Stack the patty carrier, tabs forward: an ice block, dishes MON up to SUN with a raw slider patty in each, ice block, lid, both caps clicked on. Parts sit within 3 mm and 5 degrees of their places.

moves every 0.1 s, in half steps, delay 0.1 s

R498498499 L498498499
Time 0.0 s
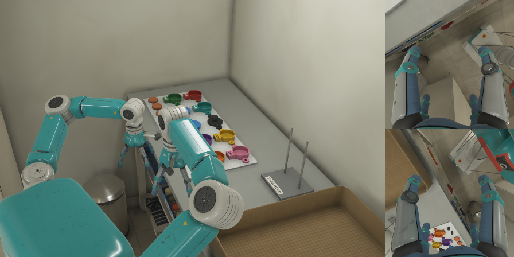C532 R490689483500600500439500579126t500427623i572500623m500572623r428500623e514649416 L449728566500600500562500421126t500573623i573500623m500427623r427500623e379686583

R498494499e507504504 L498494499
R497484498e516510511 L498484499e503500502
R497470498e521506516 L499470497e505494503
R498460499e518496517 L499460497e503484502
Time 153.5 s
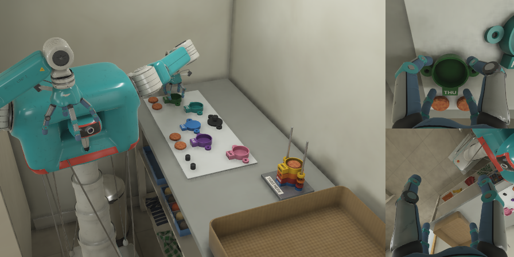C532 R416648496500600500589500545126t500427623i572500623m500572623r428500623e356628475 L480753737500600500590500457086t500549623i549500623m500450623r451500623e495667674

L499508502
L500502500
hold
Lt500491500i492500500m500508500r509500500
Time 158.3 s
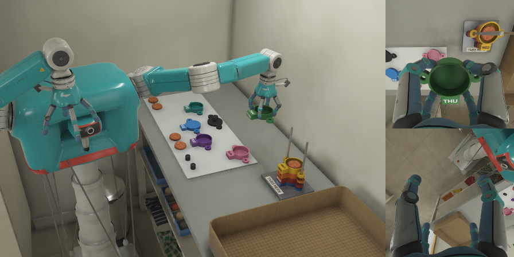C532 R416648495500600500589500545126t500427623i572500623m500572623r428500623e356628475 L575692588499600500590501456070t500541623i541500623m500458623r459500623e512639553

L550490423e516516509
L541494434e516516511
L527496456e513510510
L514496478
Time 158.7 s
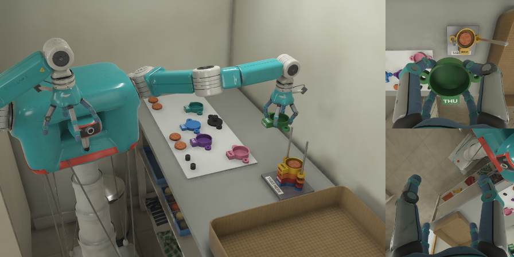C532 R416648495500600501589500545126t500427623i572500623m500572623r428500623e356628475 L586691572500600500590501456070t500541623i541500623m500458623r459500623e516642555

L507496492
hold
hold
hold
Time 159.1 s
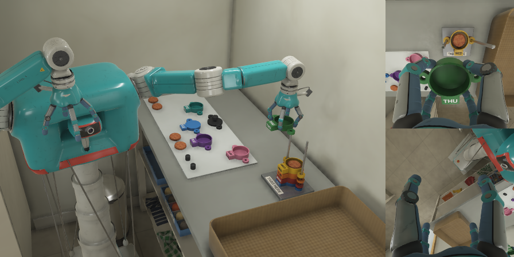C532 R416648496500600500589500545126t500427623i572500623m500572623r428500623e356628475 L587691570500600500590500456070t500541623i541500623m500458623r459500623e516643556

hold
hold
L498496503
hold
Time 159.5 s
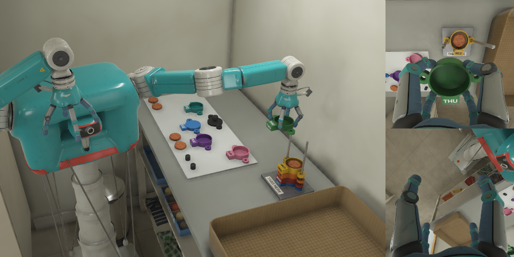C532 R416648495500600500589500545126t500427623i572500623m500572623r428500623e356628475 L587691570500600500590500456070t500541623i541500623m500458623r459500623e516643556

hold
hold
B504500500
B515500500
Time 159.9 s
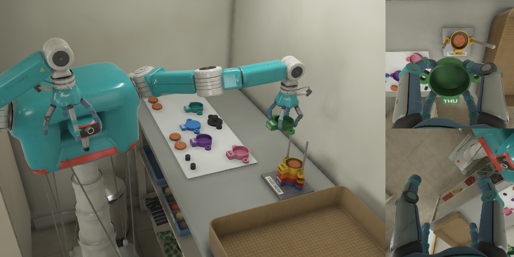C532 R416648495500600500589500545126t500427623i572500623m500572623r428500623e356628474 L587690570500600500590500456070t500541623i541500623m500458623r459500623e516643555

B525500500
B525500500
B516500500
hold
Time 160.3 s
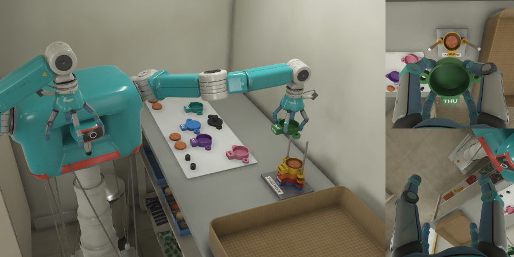C532 R421649486500600501589500545126t500427623i572500623m500572623r428500623e360628466 L592691560500600500590500456070t500541623i541500623m500458623r459500623e521643547

hold
hold
hold
hold
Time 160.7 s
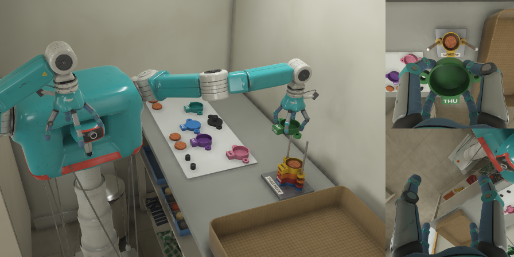C532 R420648488501600500589500545126t500427623i572500623m500572623r428500623e360628466 L591690562500600499590500456070t500541623i541500623m500458623r459500623e521643547

hold
hold
Li470501491m499530491r530501490
hold
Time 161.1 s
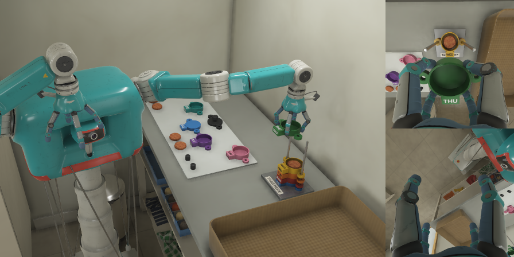C532 R420648487500600500589500545126t500427623i572500623m500572623r428500623e360628466 L591690561500600500590500456070t500541623i541500623m500458623r459500623e521643547

hold
hold
hold
hold
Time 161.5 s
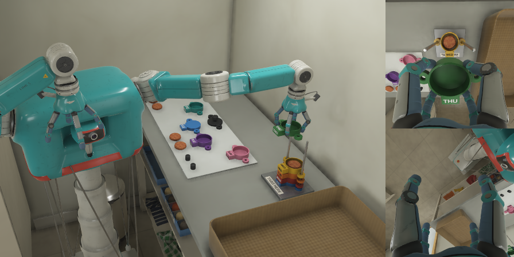C532 R420648487500600500589500545126t500427623i572500623m500572623r428500623e360628466 L592691561500600500590500456070t500541623i541500623m500458623r459500623e521643547

Li470501491m499530491r530501491
hold
L512500507500502500500
L535506515500504500500i470501491m499530491r530501491
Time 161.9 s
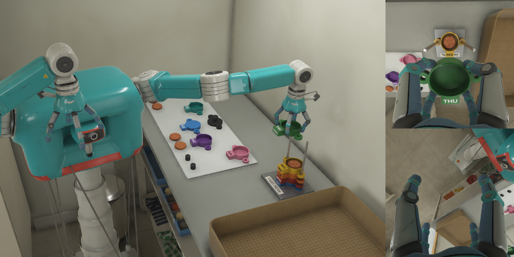C532 R420648487500600501589500545126t500427623i572500623m500572623r428500623e360628466 L592690561500600500590500456070t500541623i541500623m500458623r459500623e522643548

L548512520500504500500i470501491m499530491r530501491
L548516520500504500500i470501491m499530491r530501491
L532518513i470501491m499530491r530501491
L512518507i470501491m499530491r530501491
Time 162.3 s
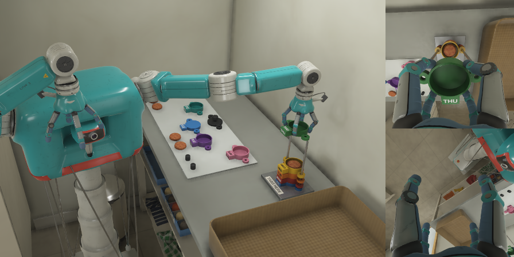C532 R421648487500600500589500545126t500427623i572500623m500572623r428500623e360628466 L601694565500600500589500453070t500541623i541500623m500458623r459500623e530648558

L503522502i470501491m499530491r530501491
L499528502i470501491m499530491r530501491
L499546502i470501491m499530491r530501491e500522488
L499570502i470501491m499530491r530501491e498530487
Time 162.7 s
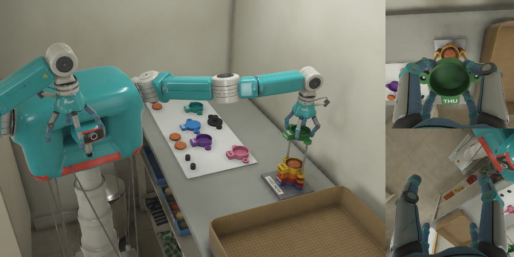C532 R420648487500600500589500545126t500427623i572500623m500572623r428500623e360628466 L602699565500600500588500453070t500541623i541500623m500458623r459500623e531651557

L499590502i470501491m499530491r530501491
L499598502i470501491m499530491r530501491
L499590502i470501491m499530491r530501491
L498572503i470501491m499530491r530501491
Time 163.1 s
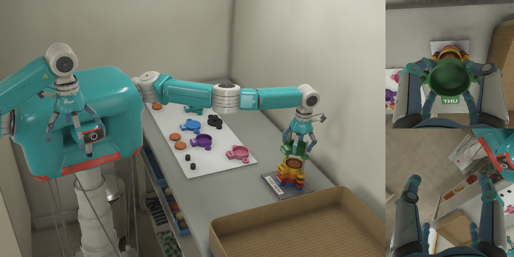C532 R420648487500600500589500545126t500427623i572500623m500572623r428500623e360628466 L602718565500600500588500453070t500541623i541500623m500458623r459500623e531660555

L499550502i470501491m499530491r530501491
L499528502i471501492m499528492r529501491e501510503
L499512502t500490499i486501498m499514498r514501498e505502503
Lt500501500i500500501m500500501r500500501
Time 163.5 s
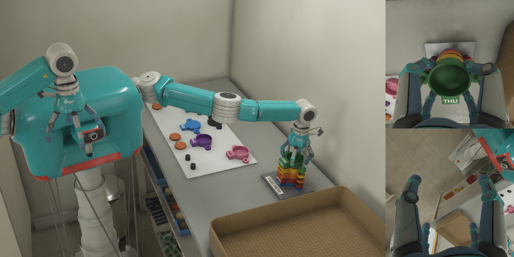C532 R420648487500600500589500545126t500427623i572500623m500572623r428500623e360628466 L602730565500600500588500453070t500541623i542500623m500458623r459500623e531667555

L499498502t500502500i501500500m500499500r499500500
Lt500503500i502500500m500498500r498500500
Lt500503500i503500500m500497500r497500500
Lt500506500i507500500m500493500r494500500
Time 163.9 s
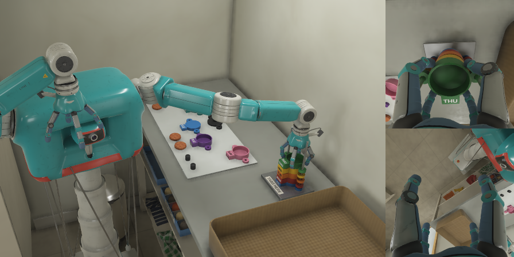C532 R420648487500600500589500545126t500427623i572500623m500572623r428500623e360629467 L603731565500600500589500454075t500544623i544500623m500456623r456500623e531667555

Li505500500m500495500
hold
hold
hold
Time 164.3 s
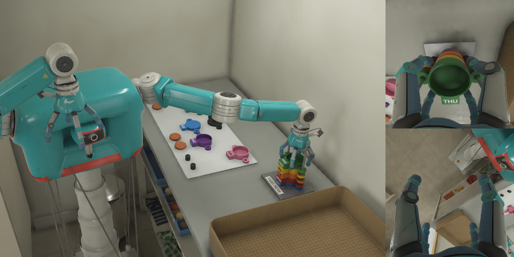C532 R420648487500600500589500545126t500427623i572500623m500572623r428500623e360629467 L602731565500600500589500453085t500549623i549500623m500450624r451500623e531667555

hold
L499472502
L499442502
L499414502
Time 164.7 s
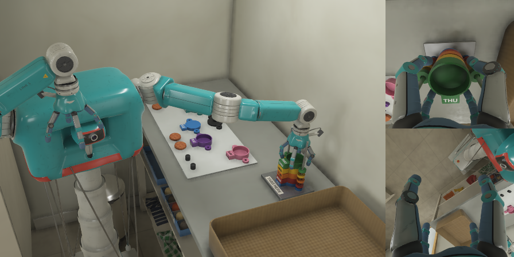C532 R421648487500600501589500545126t500427623i572500623m500572623r428500623e360629467 L603727565500600500588500453086t500550623i549500623m500450624r450500623e531664555

L499398502
L499392502e498440512
L496392503t500495500i496500500m500504500r504500500e500440516
L486398513t500494500i495500500m500510500r505500500e493444508
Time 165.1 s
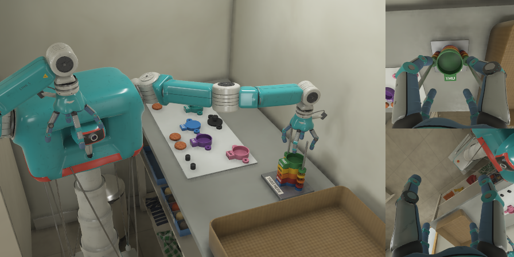C532 R420648487500600501589500545126t500427623i572500623m500572623r428500623e360629467 L602706565500600500588500453086t500549623i549500623m500450624r450500623e530652557

L472412530r505500500e481446494
L452448553t500495500i495500500m500505500r505500500e468454475
L433480570t500495500i495500500m500503500r505500500e460462464
L425496577t500499500i499500500r501500500
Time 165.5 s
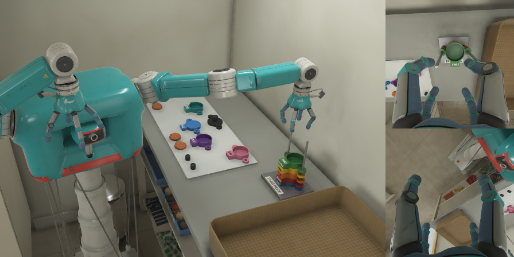C532 R420648487500600500589500545126t500427623i572500623m500572623r428500623e360629467 L597691571500600500589500453071t500543623i544500623m500459624r456500623e526643555

L424500579500498500500t500494499i491500499m500510498r509500499
L425506582t500499500i498500500m500501500r503500500
L426512580t500494499i492500499m500506499r508500499e483480493
L427516578t500502500i502500500m500496500r498500500e488478500
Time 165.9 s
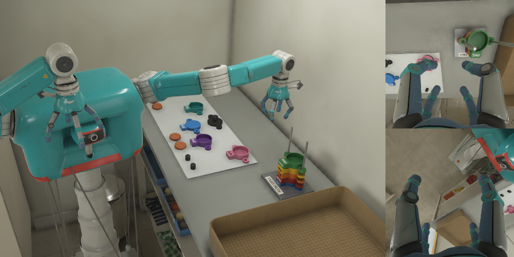C532 R420648487500600501589500545126t500427623i572500623m500572623r428500623e360629467 L580692588500600500589500454060t500538623i538500623m500464623r462500623e520638549

L427520578i502500500
L427524578t500503501
L428526576500498500500
L429528577e513488526
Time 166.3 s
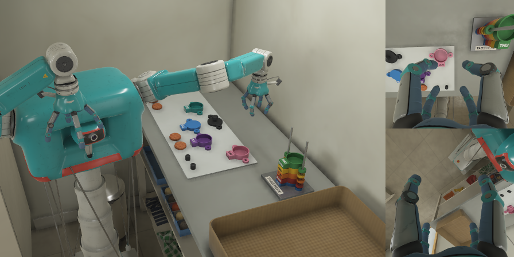C532 R420648487500600500589500545126t500427623i572500623m500572623r428500623e360629467 L564697605500600500589500454065t500540623i539500623m500461623r461500623e518635549

L429528577e518486533
L428528576e522490538
L429528575e526494544
L429528575500498500500e527494554
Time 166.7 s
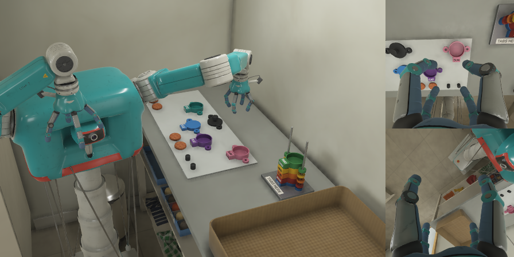C532 R420648487500600500589500545126t500427623i572500623m500572623r428500623e360629466 L547704623500600500589500455066t500540623i539500623m500461623r460500623e524632559

L429528577e530496560
L429528577e532498570
L429528577e530498578
L428528576
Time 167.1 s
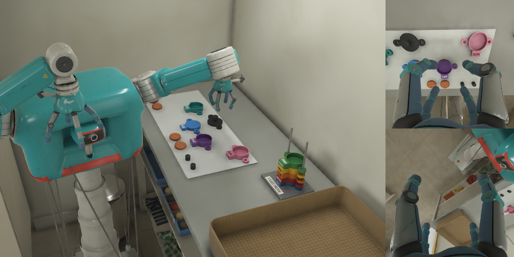C532 R420648487500600501589500545126t500427623i572500623m500572623r428500623e360629467 L534710637500600499590500456066t500540623i539500623m500461623r460500623e529631570

L429528575502498501500
L430528576
L429530577
L428528576
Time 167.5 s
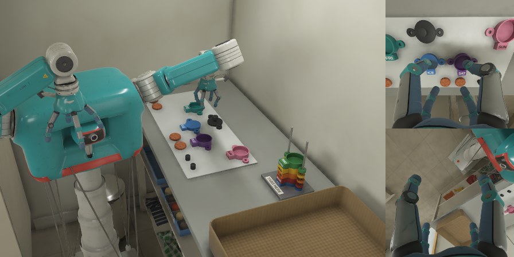C532 R420648487500600501589500545126t500427623i572500623m500572623r428500623e360629467 L518717653500600500590500457066t500540623i539500623m500461623r460500623e534633590

L428528576
L428528576
L430528576501498498500
L429528577
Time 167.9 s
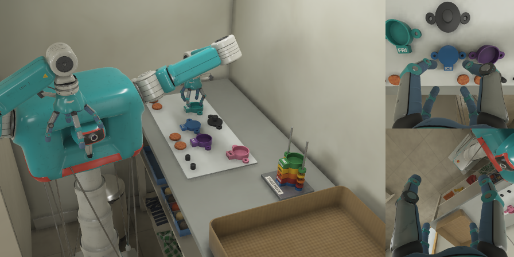C532 R420648487500600501589500545126t500427623i572500623m500572623r428500623e360629467 L500725672500600500590500457066t500540623i539500623m500461623r460500623e533640619

L428528576
L428528576
L429528575
L429528575
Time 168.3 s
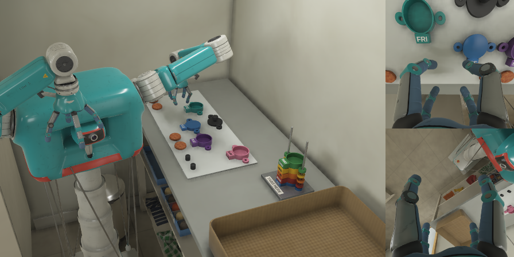C532 R420648487500600501589500545126t500427623i572500623m500572623r428500623e360629467 L487730686500600500591499457066t500540623i539500623m500461623r460500623e528646635

L429528575502498501500
L429530575
L431528574
L437524568500500500500
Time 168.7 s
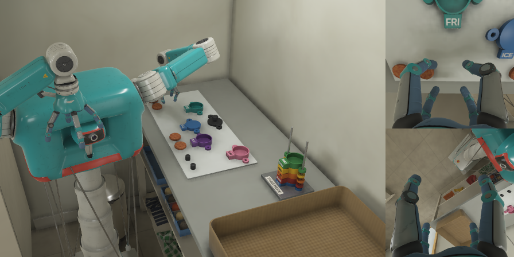C532 R420648487500600501589500545126t500427623i572500623m500572623r428500623e360629467 L471737703500600500591500458066t500540623i539500623m500461623r460500623e516655653

L446520557
L463514537
L480506519
L492502510
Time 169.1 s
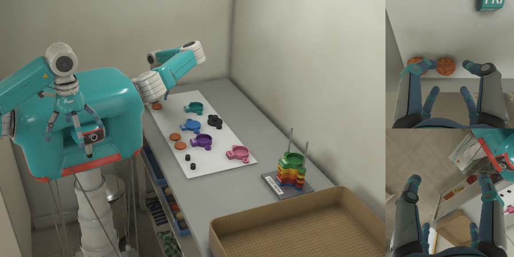C532 R420648487500600500589500545126t500427623i572500623m500572623r428500623e360629467 L459742715500600500591500458066t500540623i539500623m500461623r460500623e502663663

hold
hold
L500498500500498500500
hold
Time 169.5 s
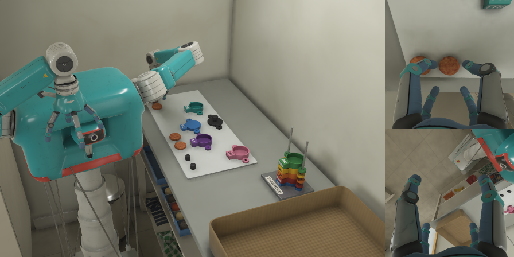C532 R420648487500600500589500545126t500427623i572500623m500572623r428500623e360629467 L459743716500600500591500458066t500540623i539500623m500461623r460500623e502663664

hold
hold
hold
hold
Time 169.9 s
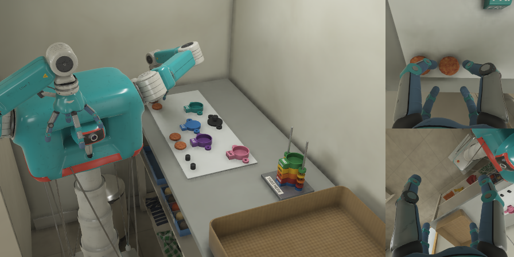C532 R420648487500600500589500545126t500427623i572500623m500572623r428500623e360629467 L459743716500600500591500459066t500540623i539500623m500461623r460500623e502663664

L501500498
hold
hold
hold
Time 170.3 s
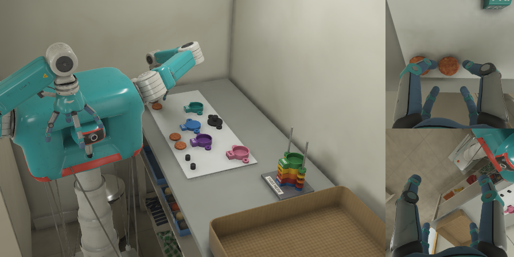C532 R420648487500600500589500545126t500427623i572500623m500572623r428500623e360629467 L459743716500600500591500459066t500540623i539500623m500461623r460500623e502663664

L497518501
L495540502
L495552502
L499550502
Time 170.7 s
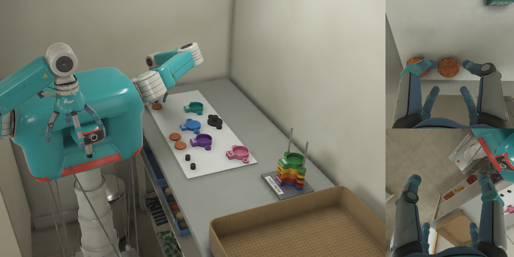C532 R420648487500600500589500545126t500427623i572500623m500572623r428500623e360629467 L458747716500600500591500459066t500540623i539500623m500461623r460500623e501665664

L500536500
L500520500
hold
hold
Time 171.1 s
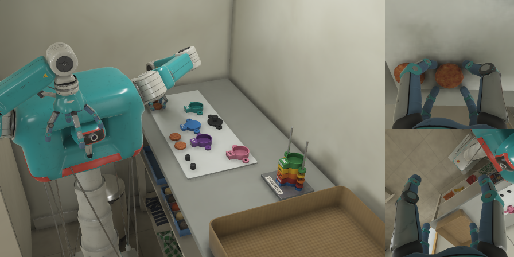C532 R420648487500600500589500545126t500427623i572500623m500572623r428500623e360629467 L458756716500600500591500459066t500540623i539500623m500461623r460500623e499670665

Lt500495499i496500500m500504500r504500500
L500498500t500488499i488500500m500512500r512500500
Lt500488500i488500500
Lt500499500i497500500m500502500r502500500
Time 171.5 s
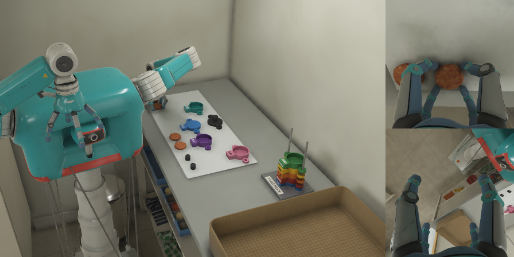C532 R420648487500600500589500545126t500427623i572500623m500572623r428500623e360629467 L458756716500600500591500459057t500535623i535500623m500465623r464500623e499670665

Lt500497499i494500498m500506498r505500498
Lt500496498i493500497m500508498r507500498
Lt500493498i491500498m500509498r508500498
hold
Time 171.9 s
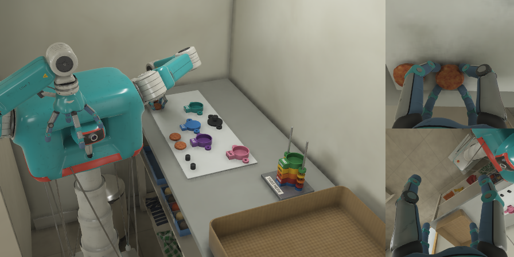C532 R420648487500600500589500545126t500427623i572500623m500572623r428500623e360629467 L458756716500600500591500459049t500531623i531500623m500469623r469500623e499670665

hold
L500472500i492500498
L502444497
L516424484
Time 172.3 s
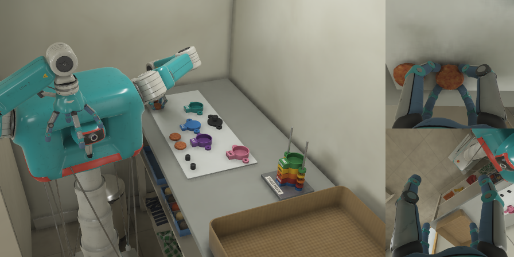C532 R420648487500600500589500545126t500427623i572500623m500572623r428500623e360629467 L458752716500600500591500459048t500530623i531500623m500469623r469500622e501667665

L534420464
L554434443
L567456430
L572466424
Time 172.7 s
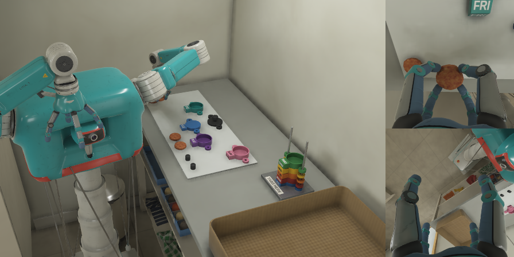C532 R420648487500600500589500545126t500427623i572500623m500572623r428500623e360629467 L467738706500600500591500459048t500530623i531500623m500469623r469500622e514656654

L572468424500502500500
L572470424
L572468424
L574468425
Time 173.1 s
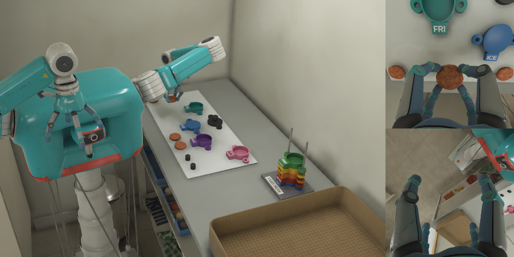C532 R420648487500600500589500545126t500427623i572500623m500572623r428500623e360629467 L481732692500600501591500458047t500530623i531500623m500469623r469500622e524649641

L572468424
L572468424
L572468424e523468396
L572468424
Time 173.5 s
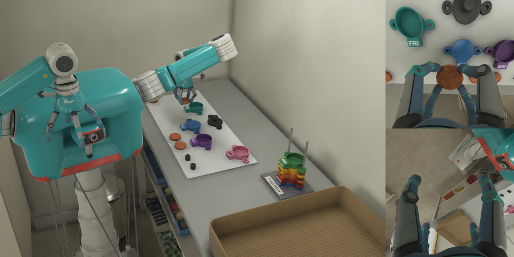C532 R420648487500600500589500545126t500427623i572500623m500572623r428500623e360629467 L497725675500600501591500458047t500530623i531500623m500469623r469500622e533639620

L571468425
L571468425
L572468424
L572466424
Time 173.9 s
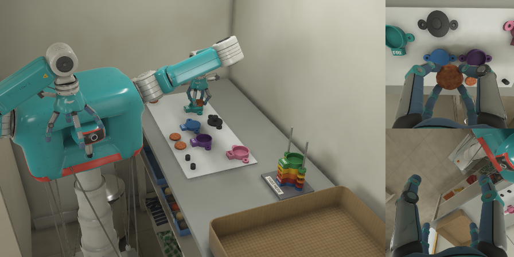C532 R420648487500600500589500545126t500427623i572500623m500572623r428500623e360629467 L513719658500600501591500458047t500530623i531500623m500469623r469500622e535633596

L571468425497502501500
L571468425
L571468425
L571466425
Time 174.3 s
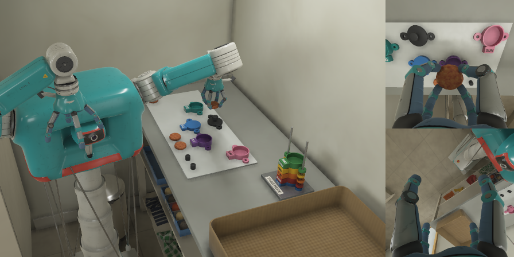C532 R420648487500600500589500545126t500427623i572500623m500572623r428500623e360629467 L531711640500600500590500457047t500530623i531500623m500469623r469500622e529631570

L571466425
L573468426
L571468425e470506447
L571468425e473504458
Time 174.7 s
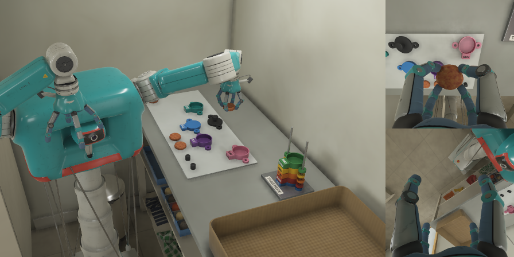C532 R420648487500600500589500545126t500427623i572500623m500572623r428500623e360629467 L545705625500600500590500457047t500530623i531500623m500469623r469500622e524633558

L572466424e478506465
L571468425e483510472
L573468426e488510480
L573470426e494512485
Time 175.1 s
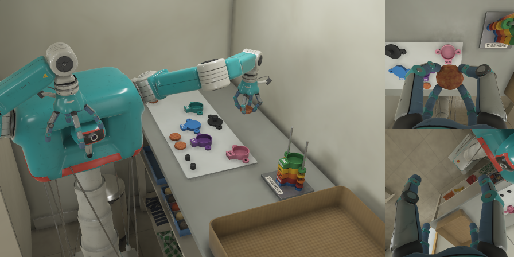C532 R420648487500600500589500545126t500427623i572500623m500572623r428500623e360629467 L560698608500600500590500457047t500530623i531500623m500469623r469500622e519634550

L572474424500500500500e500512491
L574478425e505516496
L574482425e513516505
L574488425e519520511
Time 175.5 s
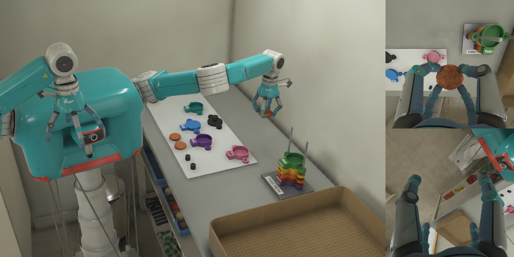C532 R420648487500600500589500545126t500427623i572500623m500572623r428500623e360629467 L579693589499600501590501457047t500530623i531500623m500469623r469500622e519638548

L575492423498502499500e526524519
L575496423e532526529
L573504426e539532538
L557534443e538544530
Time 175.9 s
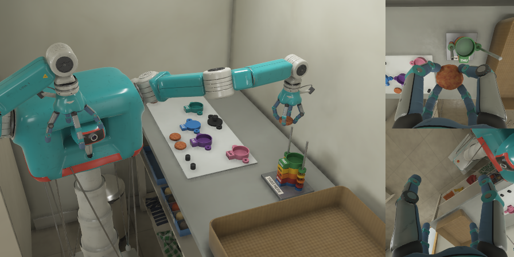C532 R420648486500600500589500545126t500427623i572500623m500572623r428500623e360629467 L593692574499600500590501457047t500530623i531500623m500469623r469500622e524642552

L538568461e526552515
L520592481e513556498
L506600494e502552488
L499596502e504550489
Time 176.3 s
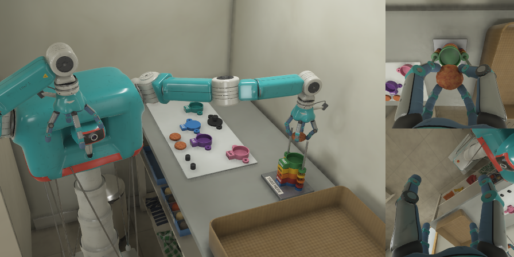C532 R420648487500600500589500545126t500427623i572500623m500572623r428500623e360629467 L602708564500600500590500457047t500530623i531500623m500469623r469500622e530656555

L498582503e502544492
L498554503
L499528502
L499510502
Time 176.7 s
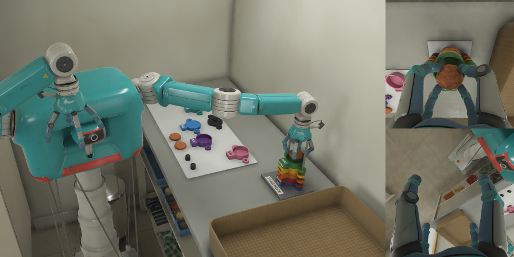C532 R420648487500600500589500545126t500427623i572500623m500572623r428500623e360629467 L602723565500600500590500457047t500530623i531500623m500469623r469500622e531662554

L499502502
hold
hold
Li492501498m501507498r506501499
